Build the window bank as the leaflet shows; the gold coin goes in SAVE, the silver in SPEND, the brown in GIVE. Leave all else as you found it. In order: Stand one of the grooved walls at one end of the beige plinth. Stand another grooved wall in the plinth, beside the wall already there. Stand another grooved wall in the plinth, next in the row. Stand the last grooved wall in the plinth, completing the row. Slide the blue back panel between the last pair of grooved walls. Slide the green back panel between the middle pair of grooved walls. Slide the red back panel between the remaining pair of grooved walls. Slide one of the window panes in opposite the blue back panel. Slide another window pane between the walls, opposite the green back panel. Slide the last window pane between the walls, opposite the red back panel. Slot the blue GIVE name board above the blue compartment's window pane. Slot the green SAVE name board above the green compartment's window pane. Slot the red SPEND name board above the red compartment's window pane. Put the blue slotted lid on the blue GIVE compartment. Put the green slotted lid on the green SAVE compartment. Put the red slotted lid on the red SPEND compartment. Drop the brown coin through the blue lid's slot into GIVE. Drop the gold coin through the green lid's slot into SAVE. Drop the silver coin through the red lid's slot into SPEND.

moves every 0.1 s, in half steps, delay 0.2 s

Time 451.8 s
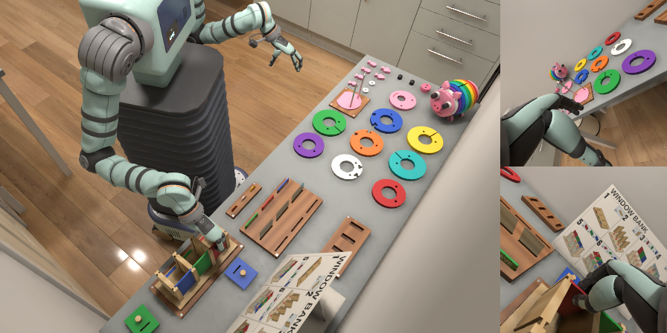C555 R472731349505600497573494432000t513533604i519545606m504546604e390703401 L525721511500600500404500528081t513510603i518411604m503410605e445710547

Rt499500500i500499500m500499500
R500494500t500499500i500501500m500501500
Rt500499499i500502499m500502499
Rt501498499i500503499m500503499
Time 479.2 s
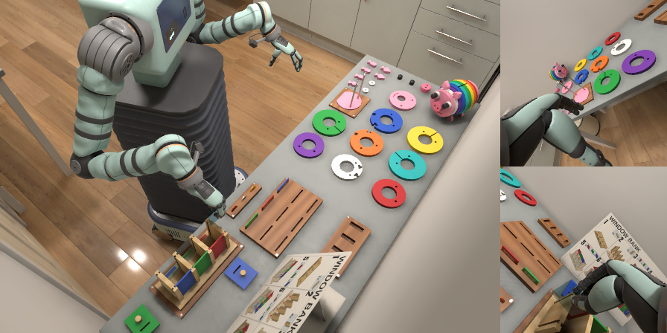C555 R471713363503600498577497437000t513532604i518545605m504544605e385698395 L525721511500600500404500528081t513510603i518411604m503410605e445710547

R482504489
R495502497
hold
hold
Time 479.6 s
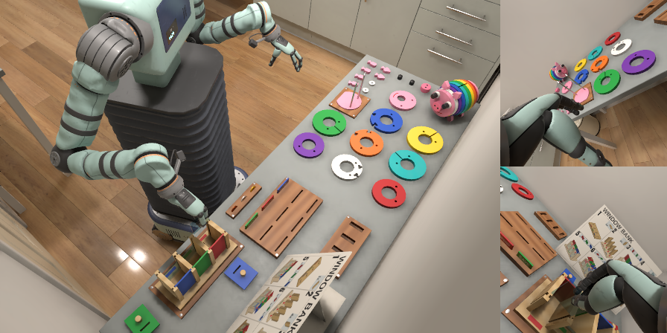C555 R462713358503600498577497437000t513532604i518545605m504544605e377694396 L525721511500600500404500528081t513510603i518411604m503410605e445710547

R500500500498494500500
R498504500498488500500
R498506500500492502500
R500504502
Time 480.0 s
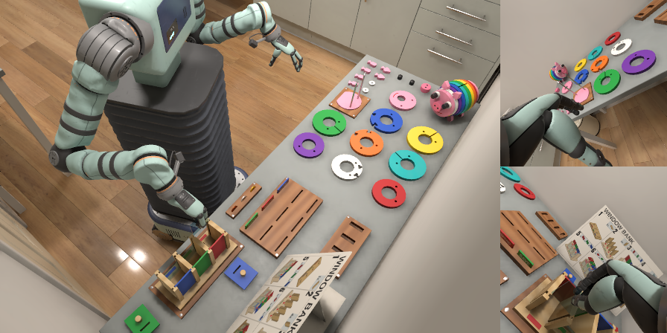C555 R462714358503600497579496439000t513532604i518545605m504544605e376693396 L525721511500600500404500528081t513510603i518411604m503410605e445710547

R501502502500498500500
R501502502
R501502502
R500504502
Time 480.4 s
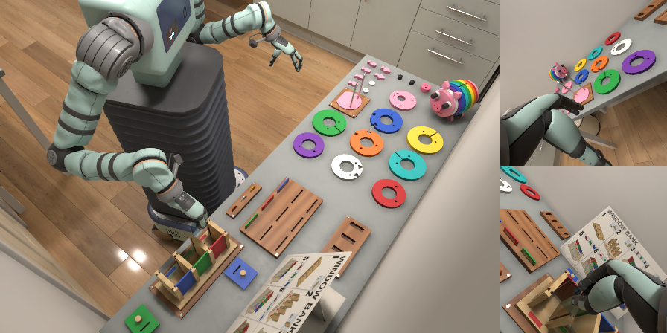C555 R461716358502600498581497442000t513532604i518545605m504544605e375693396 L525721511500600500404500528081t513510603i518411604m503410605e445710547

R500502500
hold
hold
hold
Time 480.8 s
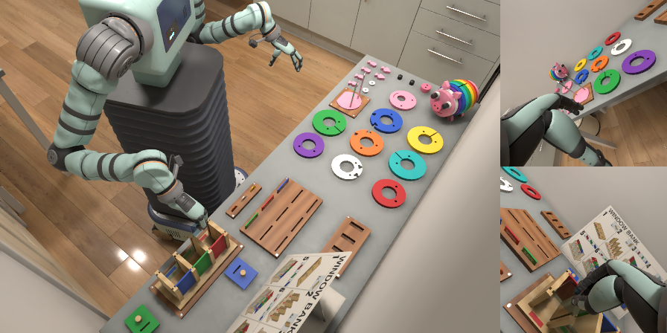C555 R461717358502600498581497442000t513532604i518545605m504544605e375693397 L525721511500600500404500528081t513510603i518411604m503410605e445710547

R500516502
R501538502
R501552502
R501560502
R500560500
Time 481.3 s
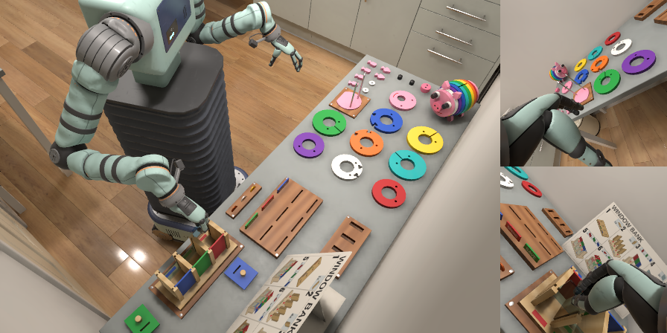C555 R462723358502600498581497442000t513532604i518545605m504544605e375694399 L525721511500600500404500528081t513510603i518411604m503410605e445710547

R500554500t500509497m500497499
R501538502
R501522502
hold
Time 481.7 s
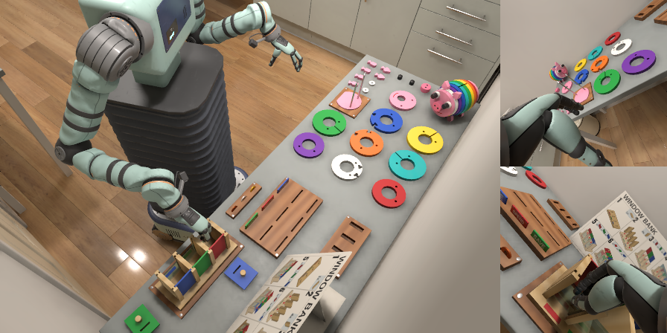C555 R462736358502600498581497442000t513532604i518545605m504544605e376696404 L525721511500600500404500528081t513510603i518411604m503410605e445710547

R500500500
hold
hold
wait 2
R500498500
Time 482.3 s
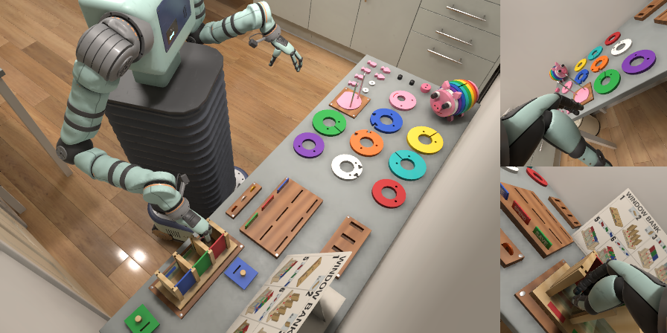C555 R462738358502600498581497442000t513532604i518545605m504544606e376697405 L525721511500600500404500528081t513510603i518411604m503410605e445710547

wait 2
Rt500505499i499497499m500498499
R500496500t500499500i500499500m500499500
Ri500501500m500501500
Rt500499500i500502500m500502500
Rt500498500i500503500m500503500
Rt500497500i500503500m500503500
Rt500494500i500507500m500508500
Rt500496500
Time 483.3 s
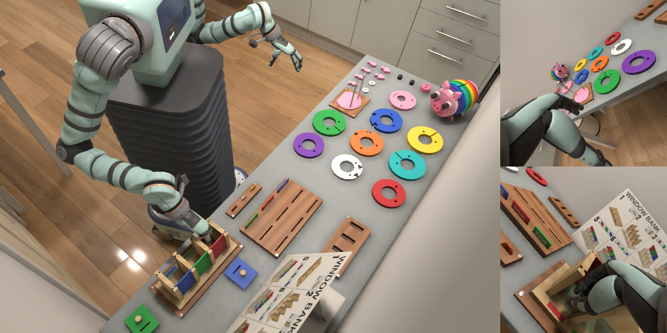C555 R462738358502600498581497442004t513530605i518547605m504546606e376697405 L525721511500600500404500528081t513510603i518411604m503410605e445710547

hold
R500494500
R500478500
R500458502
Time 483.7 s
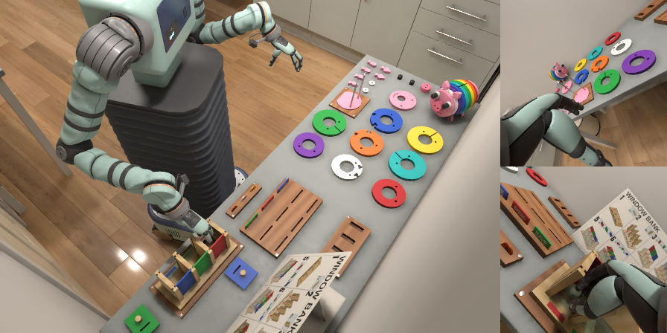C555 R462738358502600498581497442015t513525605i518553605m503553606e376697405 L525721511500600500404500528081t513510603i518411604m503410605e445710547

R501438502
R507428506e505496479
R525434523502502500500
R546446540
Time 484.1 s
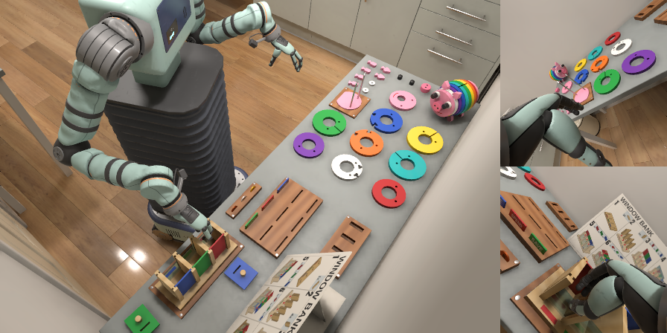C555 R462730358502600498581497442016t513525605i518554605m503554606e375695402 L525721511500600500404500528081t513510603i518411604m503410605e445710547

R565466555503502505500
R574484566504502507500
R578500569505504505500
R578512569505504503500
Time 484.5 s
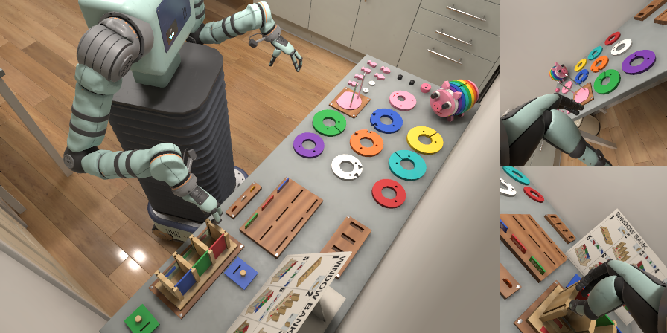C555 R471719366501600499580499440016t513525605i518554605m503554606e385699398 L525721511500600500404500528081t513510603i518411604m503410605e445710547

R580514569502502500500
R581512565499502498500
R581514563499502498500
R581518563499500498500e569508521
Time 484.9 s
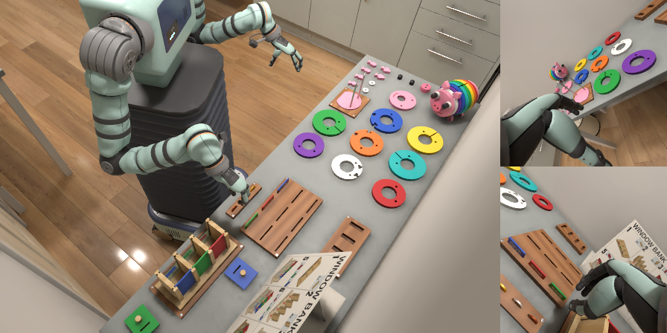C555 R488721381498600502579503438016t513525605i518554605m503554606e404707403 L525721511500600500404500528081t513510603i518411604m503410605e445710547

R579524563499500498500e561498496
R576532560e557496493
R566546549500502498500e549498502
R556558541e536496495
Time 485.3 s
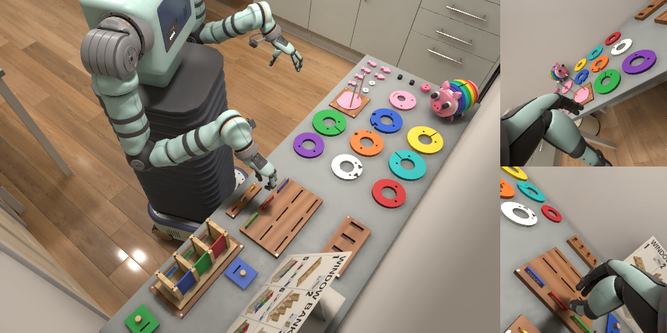C555 R507725395499600500578501437016t513525605i518554605m503554606e420709407 L525721511500600500404500528081t513510603i518411604m503410605e445710547

R533566525e516494483
R510566509e500496484
R500552502e493498488
R496534499
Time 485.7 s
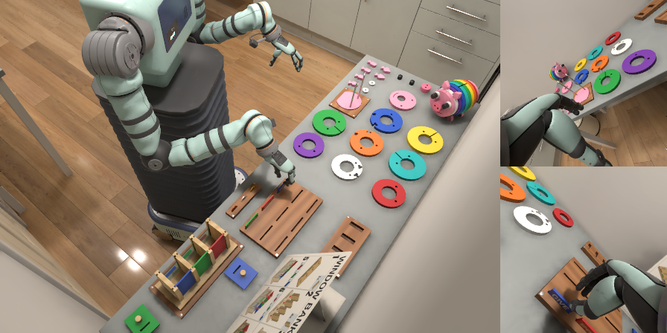C555 R519738404499600499577500437016t513525605i518554605m503554606e429708406 L525721511500600500404500528081t513510603i518411604m503410605e445710547

R496514499
R498502501
hold
hold
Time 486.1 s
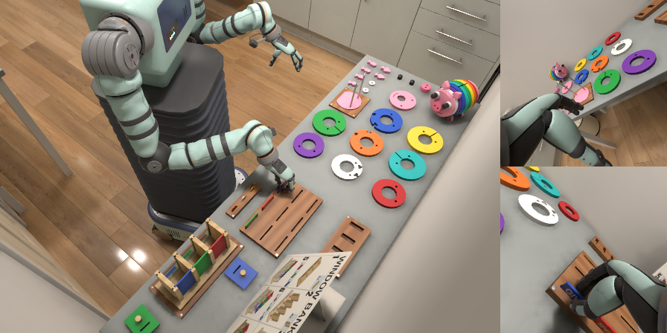C555 R519747404499600500577500437016t513525605i518554605m503554606e428708404 L525721511500600500404500528081t513510603i518411604m503410605e445710547

hold
hold
hold
R496496499
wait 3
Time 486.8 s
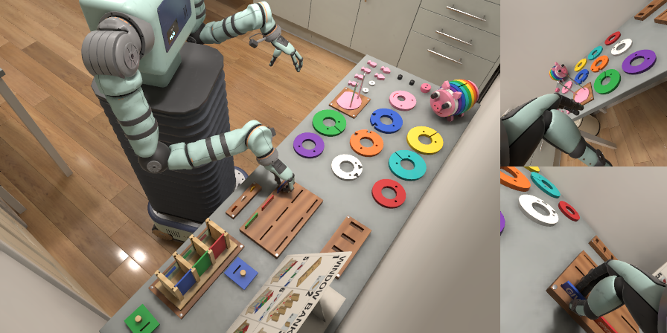C555 R519747404499600500577500437016t513525605i518554605m503554606e428708404 L525721511500600500404500528081t513510603i518411604m503410605e445710547

R500498502t500505500i500495500m500494500
R500500502
Rt500505500i500494500m500494500
Rt500505500i500494500m500494500
Rt500505500i500494500m500494500
Rt500505500i500494500m500495500
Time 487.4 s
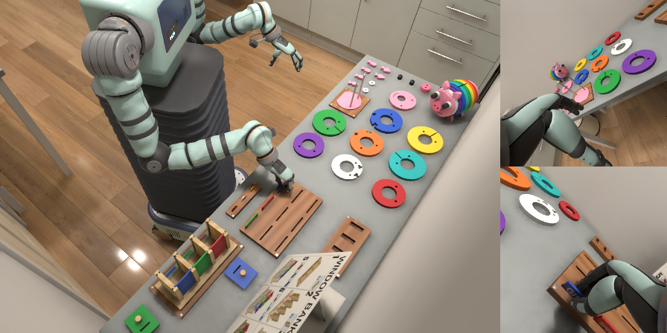C555 R519747404499600500577500437007t513529605i518549606m504548606e428708404 L525721511500600500404500528081t513510603i518411604m503410605e445710547

Rt500502499i499497499m500498498
Rt500506498i499495498m500497498
Rt501510496i499494497m500496497
R498498501i500494497
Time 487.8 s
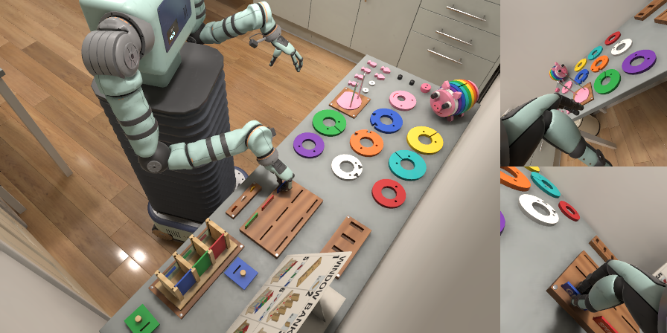C555 R519747404500600500577500437001t513532605i518545606m503545607e428708404 L525721511500600500404500528081t513510603i518411604m503410605e445710547

Ri500495497
R498494501i500495497
R498478501i499495497
R494458499
R484440490
R472432479i500497498
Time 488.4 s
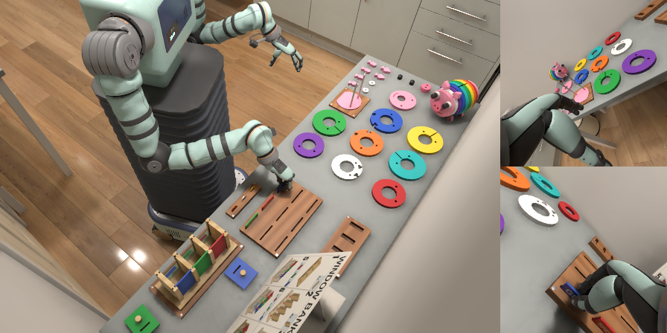C555 R520746404499600500577501437000t513531605i518543606m503544605e428708404 L525721511500600500404500528081t513510603i518411604m503410605e445710547

R454438460e467498484
R436446443e449496471
R429454435e441494471
R426464432501500502500e437490470
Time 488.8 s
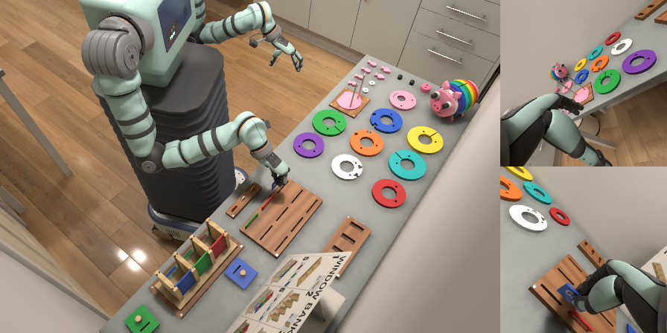C555 R513732399500600500577500437000t513531605i518543606m503544605e424708404 L525721511500600500404500528081t513510603i518411604m503410605e445710547

R424468432e436484468
R424470432501502502500e434480467
R426472432t501511496i499497498m500498499
R426476432
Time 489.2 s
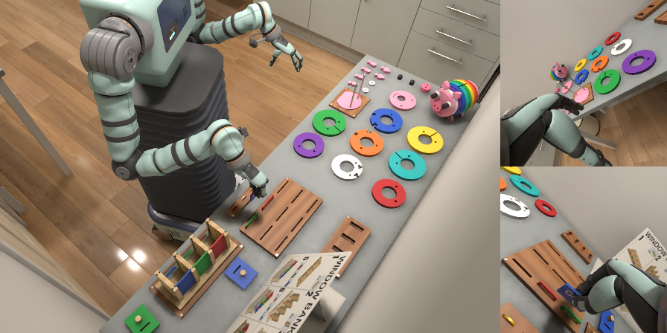C555 R497724384499600501578501437000t513531605i518543606m503544605e410706397 L525721511500600500404500528081t513510603i518411604m503410605e445710547

R422482431496500499500
R420486431495500497500
R422490431497500497500
R422492431497500497500
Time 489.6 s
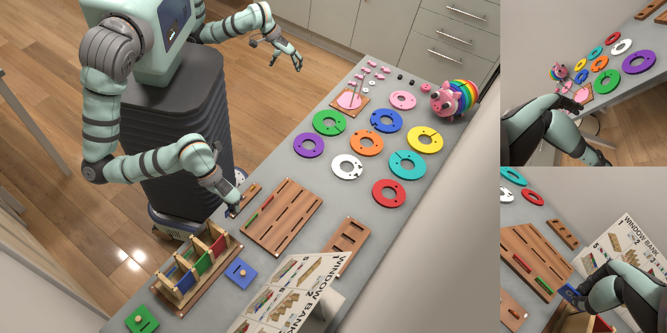C555 R480719368499600501577501436000t512531605i517543606m503544605e393699390 L525721511500600500404500528081t513510603i518411604m503410605e445710547

R422494431497500497500
R422496431
R424498432498502500500
R427498435
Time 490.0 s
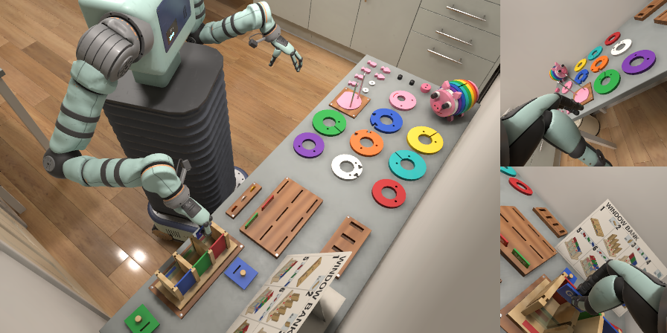C555 R463718353502600499578498437000t512531604i517543606m503544605e374688389 L525721511500600500404500528081t513510603i518411604m503410605e445710547

R438498443498500500500
R449500457498500500500e477482509
R467502473
R485504486498500500500
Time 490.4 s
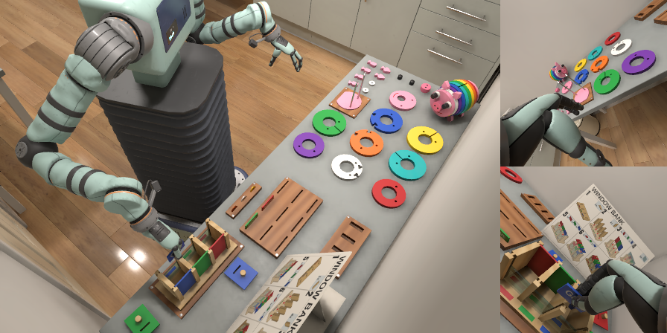C555 R447718338503600498577497437000t512531604i517543606m503544605e364678389 L525721511500600500404500528081t513510603i518411604m503410605e445710547

R493502494
Ri500497498m501498500
hold
hold
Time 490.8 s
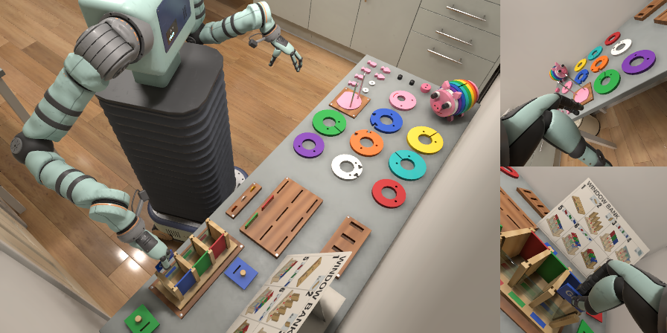C555 R442719334503600497577496437000t512531604i517543606m503544605e362677391 L525721511500600500404500528081t513510603i518411604m503410605e445710547

hold
hold
R505496503
hold
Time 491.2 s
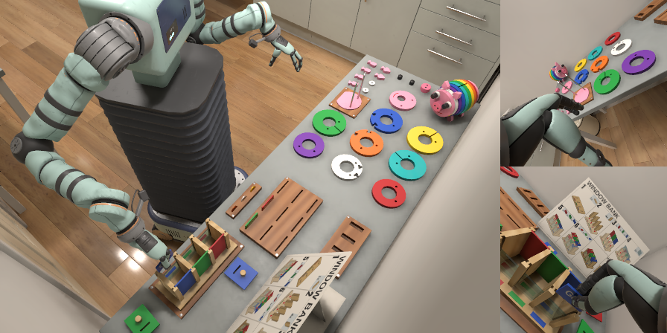C555 R441719334503600497577496437000t512531604i517543606m504545606e362677391 L525721511500600500404500528081t513510603i518411604m503410605e445710547

hold
hold
R501498502498508500500
R501500502496516499500
R502500500496516499500
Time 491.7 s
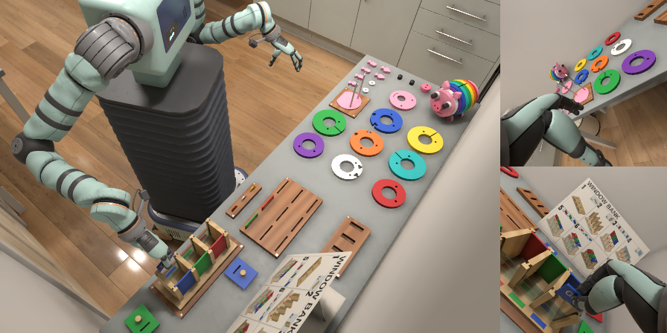C555 R442719334503600497577496437000t512531604i517543606m504545606e362678391 L525721511500600500404500528081t513510603i518411604m503410605e445710547

R502498500498512500500
R500500502498508501500
R500502502
R501502502500500500500
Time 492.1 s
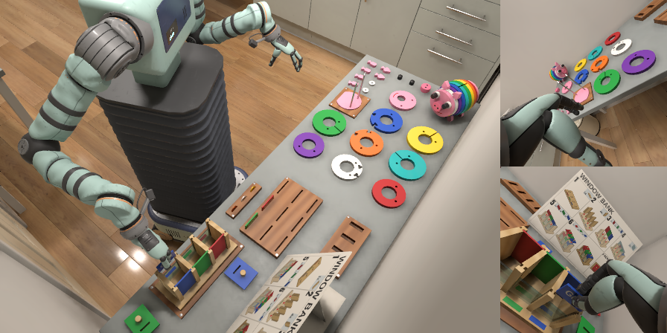C555 R442720334504600495570494429000t512531604i517543606m504545606e364681394 L525721511500600500404500528081t513510603i518411604m503410605e445710547

R501502502
R501504502
R502504500
hold
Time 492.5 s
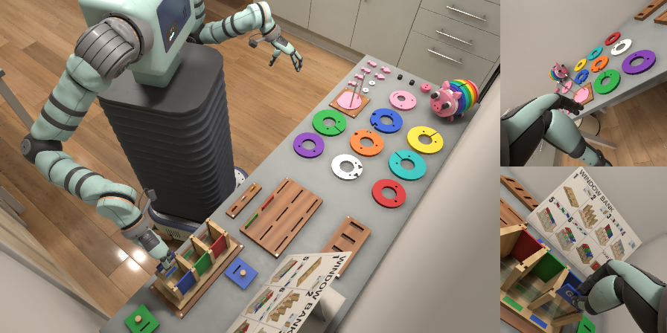C555 R442721334503600494569494428000t512531604i517543606m504545606e364682394 L525721511500600500404500528081t513510603i518411604m503410605e445710547

R500498502
hold
hold
R501508502t503511496i500497498m500497498
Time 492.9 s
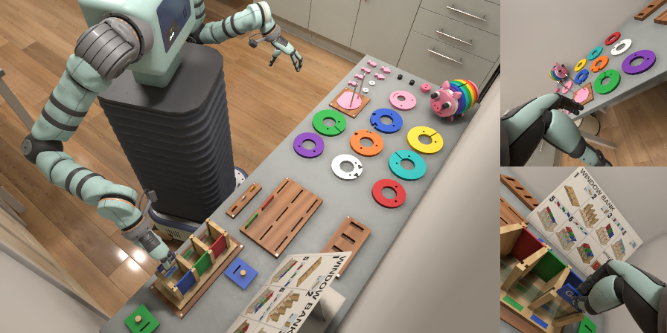C555 R442722334503600494569494428000t512531604i517543606m504545606e364683395 L525721511500600500404500528081t513510603i518411604m503410605e445710547

R501520502
R500522502
R500522502
R500518502
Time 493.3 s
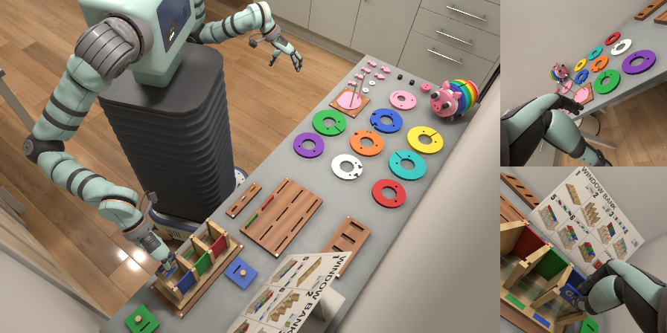C555 R442724334503600494569494428000t513532604i517543606m504545606e365684395 L525721511500600500404500528081t513510603i518411604m503410605e445710547

R500510502
R500504502
hold
hold
